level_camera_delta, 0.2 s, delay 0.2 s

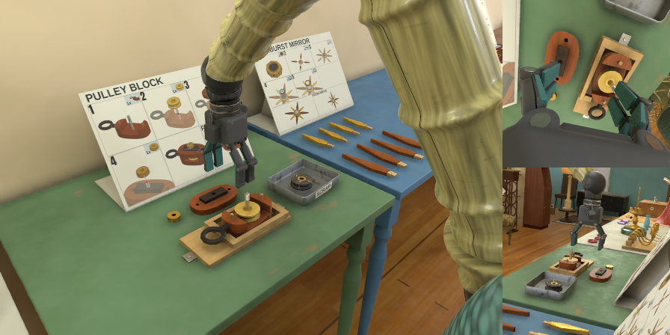R -56 453 764, 1 100 0, 72 -1 -70, 92. Camera 569, -1 50 87, 100 1 0

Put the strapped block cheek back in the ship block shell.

R458543547500507501500
